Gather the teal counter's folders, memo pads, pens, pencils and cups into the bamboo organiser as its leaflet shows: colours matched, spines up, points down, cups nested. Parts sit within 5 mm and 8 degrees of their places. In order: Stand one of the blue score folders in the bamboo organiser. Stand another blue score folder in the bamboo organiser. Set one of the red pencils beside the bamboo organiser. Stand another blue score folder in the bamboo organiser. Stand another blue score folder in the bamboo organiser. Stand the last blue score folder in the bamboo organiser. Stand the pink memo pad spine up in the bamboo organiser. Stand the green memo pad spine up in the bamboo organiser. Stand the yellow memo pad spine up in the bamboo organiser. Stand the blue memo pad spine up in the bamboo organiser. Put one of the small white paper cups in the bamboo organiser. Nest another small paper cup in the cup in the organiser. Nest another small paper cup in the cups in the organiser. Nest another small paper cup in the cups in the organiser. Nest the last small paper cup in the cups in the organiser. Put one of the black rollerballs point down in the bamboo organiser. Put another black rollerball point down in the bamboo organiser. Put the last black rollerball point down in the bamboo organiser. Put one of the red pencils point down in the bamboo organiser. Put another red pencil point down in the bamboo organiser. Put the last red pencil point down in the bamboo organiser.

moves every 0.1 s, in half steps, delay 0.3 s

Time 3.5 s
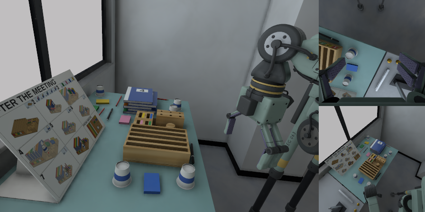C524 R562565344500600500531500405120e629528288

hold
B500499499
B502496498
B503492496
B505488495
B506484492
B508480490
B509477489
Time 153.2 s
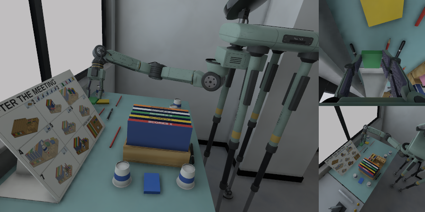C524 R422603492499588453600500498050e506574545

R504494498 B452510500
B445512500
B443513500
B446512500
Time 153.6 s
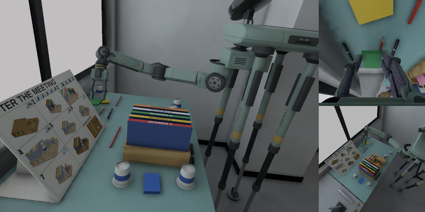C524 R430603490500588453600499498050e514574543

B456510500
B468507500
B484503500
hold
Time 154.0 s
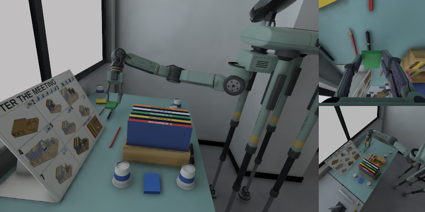C524 R453603483499588453600500498050e537574536

hold
hold
hold
hold
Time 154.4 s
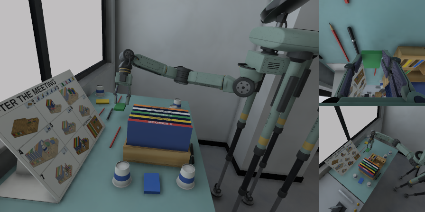C524 R462603481499588453600500498050e546574534

hold
R509494494504494505500
R519486489508486510500
R532474480514478519500
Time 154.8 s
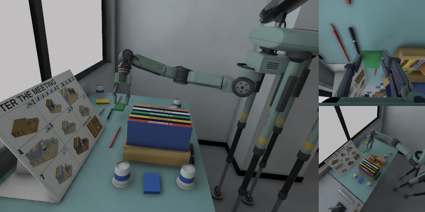C524 R461603481499588453600500498050e545574534

R541468477518472524500
R550464470522466528500
R555460469523462531500
R557458467523462531500
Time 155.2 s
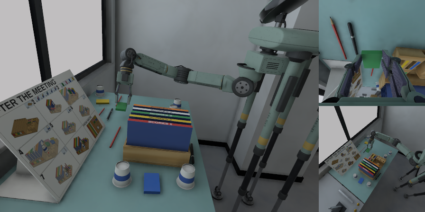C524 R465600479496591458600507507050e547573537

R557456467523462531500
R555456466523462531500
R556460465524462532500
R553468462526464533500
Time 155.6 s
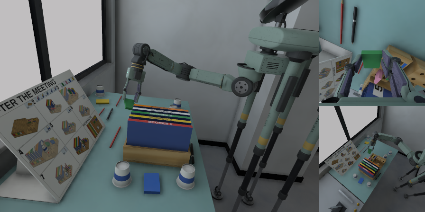C524 R476592472484594471590526535050e550570543

R549476460528466534500e503472502
R543488459529470533500e499474497
R539498458531472534500e495474490
R534506458532474535500
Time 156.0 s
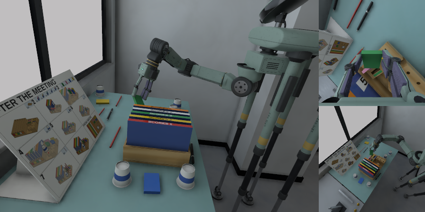C524 R488584465467593482569537562050e553563546

R530512460532474535500
R525518461535476534500
R522522462535478534500
R519526462536478537500
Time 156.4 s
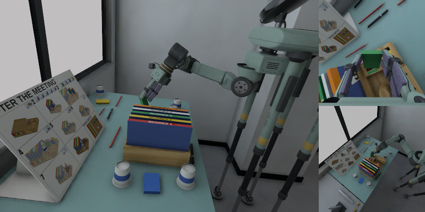C524 R496583456447584493544535583050e552557544

R517526466534478536500
R515524469532480532500
R512520474528482527500
R509516479522486521500
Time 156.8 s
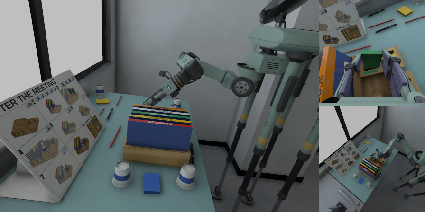C524 R501587448427568502521520596050e549550537

R506510487513490513500
R504504493506496506500
hold
R500500500500500500500
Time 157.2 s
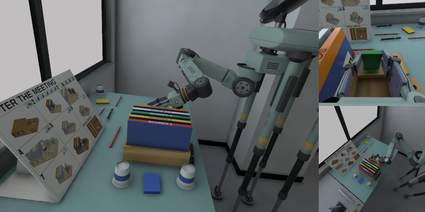C524 R503592442414550504506503600050e546545529

hold
hold
R500508500
R500516500501500503500
R501522498
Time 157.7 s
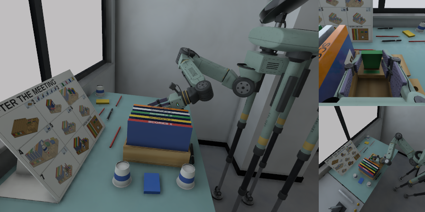C524 R504592442412548503504500600050e545544527

R501524498
R500528500
R500530500
R500528500
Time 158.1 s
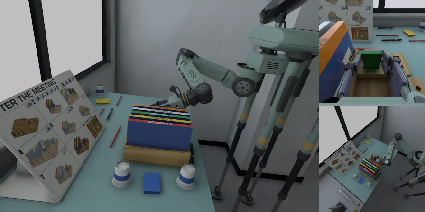C524 R504595442411546503504500600050e544546526

R500520500500500500510
R500512500500500500507
hold
R500500500
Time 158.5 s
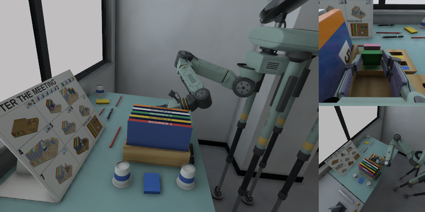C524 R504601441411546503504500600050e543549525

hold
hold
hold
hold
R498500499
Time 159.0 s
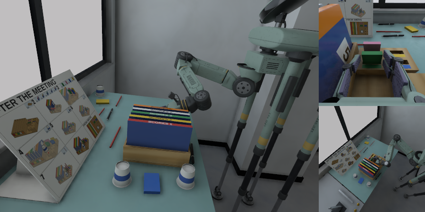C524 R504603441411546503504500600057e543550525

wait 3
R506486502
R513470501e506478502
R517452499
R514440500
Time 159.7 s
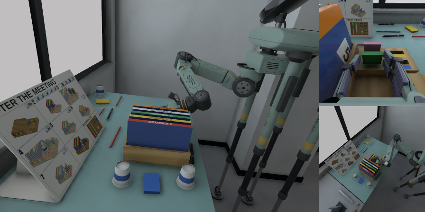C524 R504603441411546503504500600057e543550525

R507424500
R502412501
R500410500
R498424499
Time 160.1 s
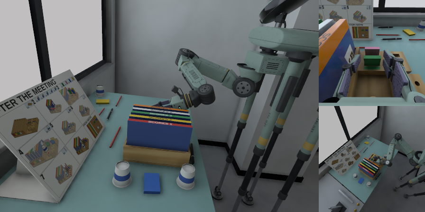C524 R507593441411546503504500600057e545545526

R498444499
R500462500500500500500
R500482500
hold
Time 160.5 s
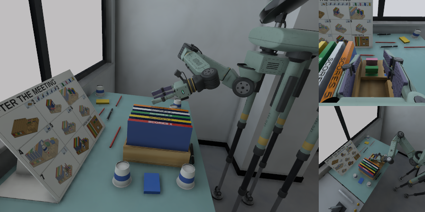C524 R507576441412547503504500600057e548537528

hold
hold
B502500500
B509498500
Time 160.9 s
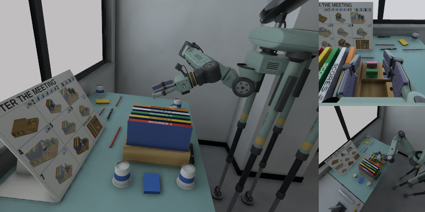C524 R507571441412547503504500600057e549535529

B522495500
R496502502 B536492500
B548489500
B556487500
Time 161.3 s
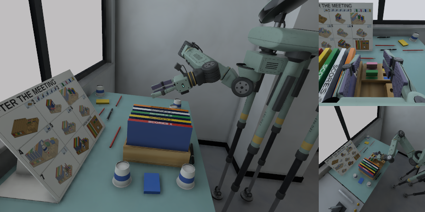C524 R505570442412546503504500600057e548535529

B559487500
B553488500
B545490500
B534493500
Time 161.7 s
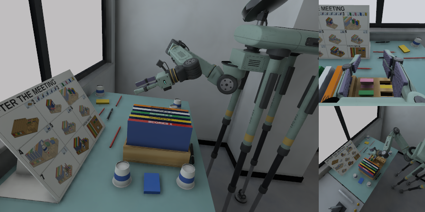C524 R484571448412547503504500600057e529535535

B519496500
hold
hold
hold
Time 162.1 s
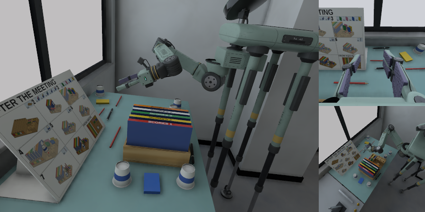C524 R466571453412547503504500600057e510535540

hold
hold
hold
R492508512500498493500
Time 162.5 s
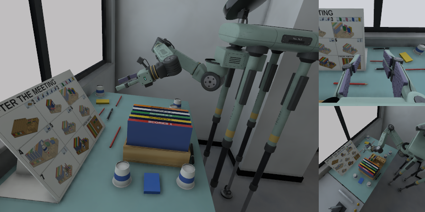C524 R467571453412547503504500600057e509535541

R481518526501496484500
R469526542502494475500
R460534555503494469508
R452542567505494463500
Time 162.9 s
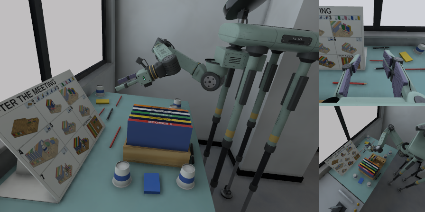C524 R465572455413550503503500600057e509536542

R450546575507492459500
R449546576505490458500
R449546576505490458500
R448548578505490458500
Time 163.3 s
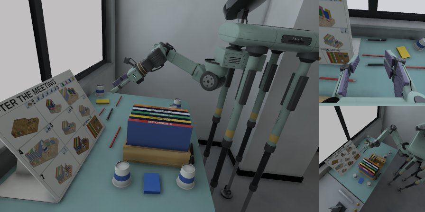C524 R456580467428569501498496600065e514542554

R451546576506490461500
R449546579504490460500
R449546579504490460500
R450546577503490462500
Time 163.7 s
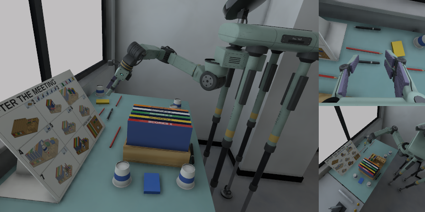C524 R446590483452588500489494599065e518549561

R452546579503490462500
R456540572503490466500
R463536562503490473500
R472526544503494481500
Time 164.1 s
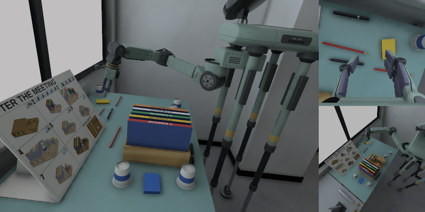C524 R435599499479598499480497598065e515554560

R481516530503496488500
R491506513502498494500
R497502505
hold
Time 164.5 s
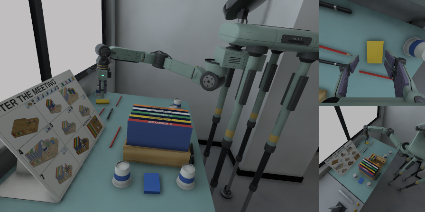C524 R428606511499600499474500597065e509557553

hold
hold
hold
R502500501
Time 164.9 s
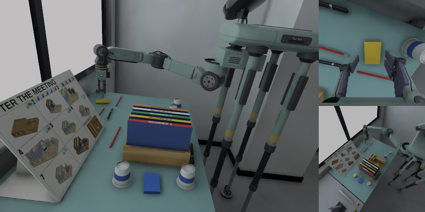C524 R427607512500600500474500596065e508557551

hold
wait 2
R502514501
R503530502
R502542504
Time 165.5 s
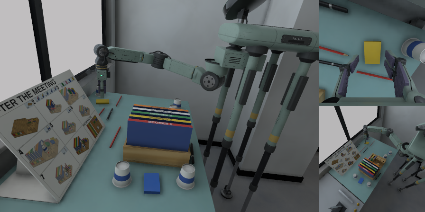C524 R427607512500600500474500597065e508557551

R500542500
R500536500
R500528500
R500516500
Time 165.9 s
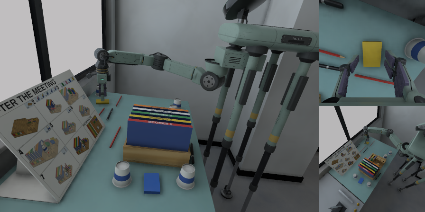C524 R428613513500600500474500597065e509560552

hold
hold
R500498500500500500480
hold
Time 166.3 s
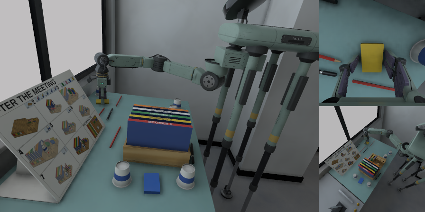C524 R428618513500600500474500597065e509563553

hold
hold
hold
hold
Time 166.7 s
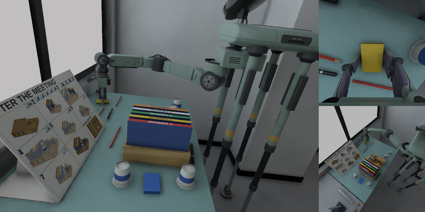C524 R428618513500600500474500597054e509563553

R500500500500500500494
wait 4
R500488500500496500500
R500478500500490500500
R500476500502476501500
R501486498502460501500
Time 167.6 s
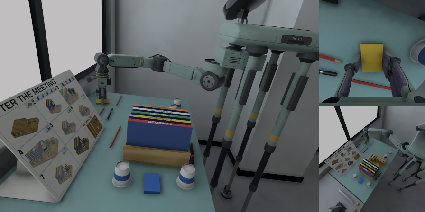C524 R428618513500600500474500596050e509563553

R501492498500450500500
R503490499500444500500
R504488498500442500500
R502488497500442500500
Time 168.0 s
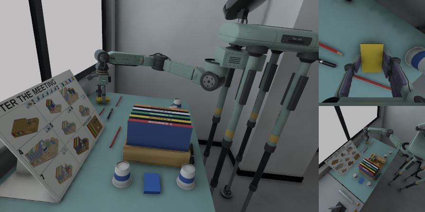C524 R428614513500600501453499588050e509560552

R501490498500444500500
R503490499500444500500e500502500
R504490498500444500500e502502501
R504490498500442500500
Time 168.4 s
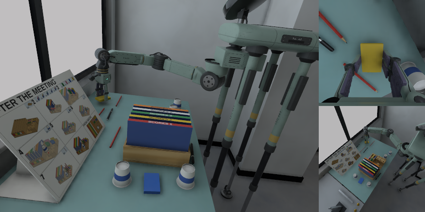C524 R428612512499600500421499562050e509559553

R501488498500444500500
R501496498501450498500
R501520498501468498500
R501542498500486500500
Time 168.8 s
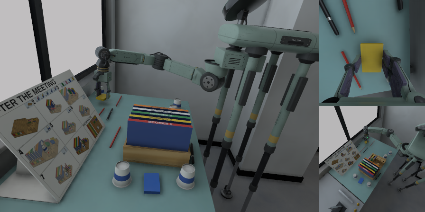C524 R429609512499600500403499524050e509559553

R502546501
R500532500500500500510
R500518500500500500507
hold
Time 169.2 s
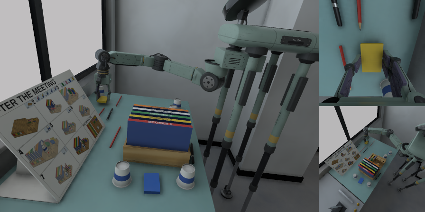C524 R429615511500600500400500504050e509561553

hold
hold
hold
R500480500
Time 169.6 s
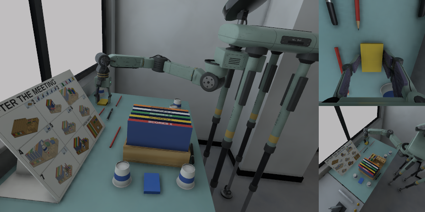C524 R429618512500600500400500504057e509563553

R501462498
R499454494507502504500
R498458489516502508507
R496470476533500512500
R496480469546498510500
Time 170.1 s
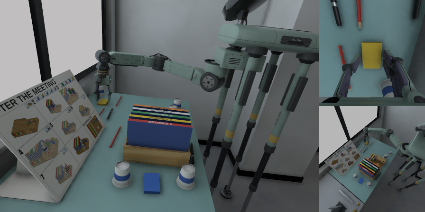C524 R429613511499600501400499504057e509561553

R498486470550498499500
R501488479547500490500e464466408
R503490488535504487500e474470419
R502490494522504488500e484480440
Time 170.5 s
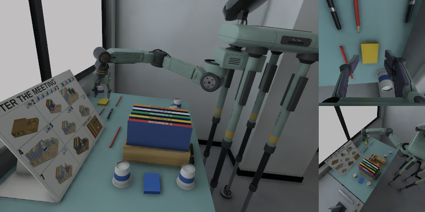C524 R429607507492596526400491503064e507553547

R501494498510502492500
R501500498
hold
hold
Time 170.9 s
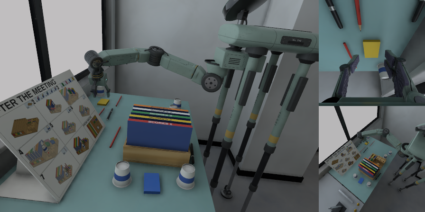C524 R429605504501589546400499504064e501547531

R500516500
R500530500
R500542500
R498544499
R500538500
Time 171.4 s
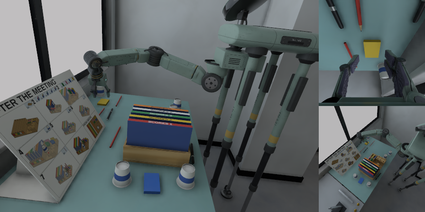C524 R429606504502588547400500504064e500548529

R500528500
R500514500
hold
hold
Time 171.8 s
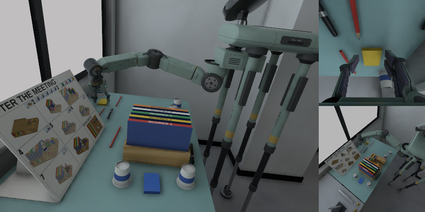C524 R429614504502588547400500504064e500552530

R500500500500500500481
hold
hold
hold
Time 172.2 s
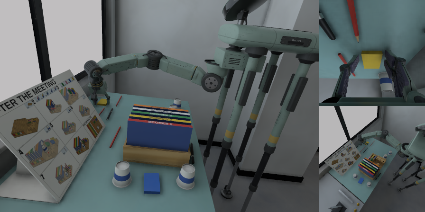C524 R429616504502588547400500503064e500553530

hold
hold
hold
R500500500500500500494
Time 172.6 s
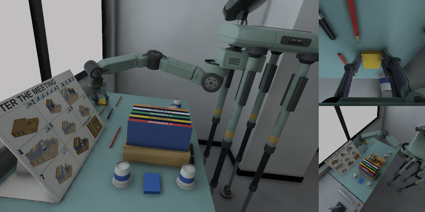C524 R429616504502588547400500503050e500553530

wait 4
R500482500
R500460500501498503500
R499430502501496510500
R499410502500494514500
R498394499500492514500
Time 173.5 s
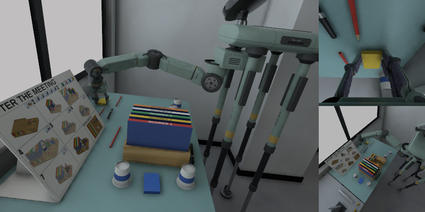C524 R429614504501588547400500503050e500552530

R498388499500492514500
R498388499499492516500
R498386499501492517500
R500396500499492516500
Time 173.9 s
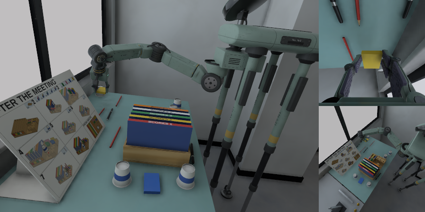C524 R429594504490588547401490498050e503542533

R498406499500492514500
R499432502501494510500
R498452499500496507500
R499478502
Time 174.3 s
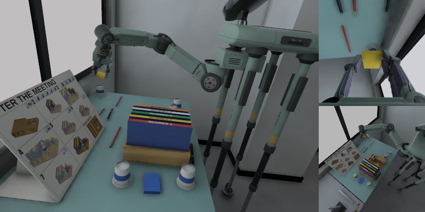C524 R429572504477586545403478493050e509530535

hold
hold
hold
B498501500
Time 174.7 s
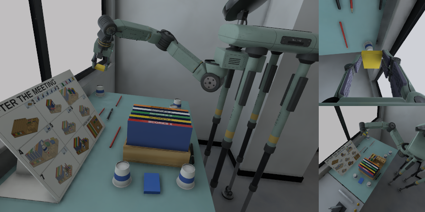C524 R428563504472585545404474490050e512525536

B496504500
B492509500
B488514500
B483518500
R501498498502500501500 B479522500
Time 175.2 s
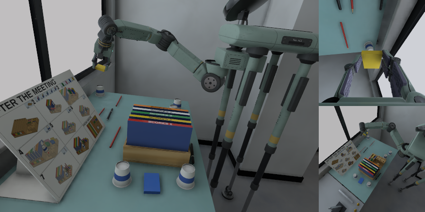C524 R429563503472585545404474490050e513525535

B476526499
B473530499
B470533499
B466537500
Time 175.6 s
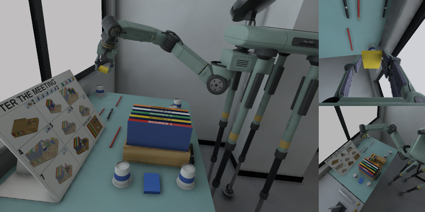C524 R436563495472585545404474490050e519525528

B464539500
B463541500
B461542499
B460544499
